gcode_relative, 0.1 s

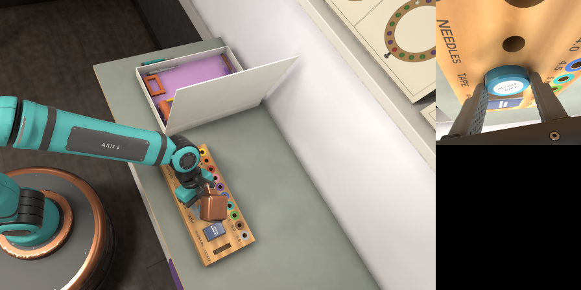R 500 -400 834, 4 -59 -81, 100 7 0, 50. Camera 230 -516 1743, 43 25 -87, 74 -64 18

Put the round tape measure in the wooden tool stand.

G91 G1 X0.0 Y0.0 Z0.0 A0.0 B0.0 C0.0 S39.7
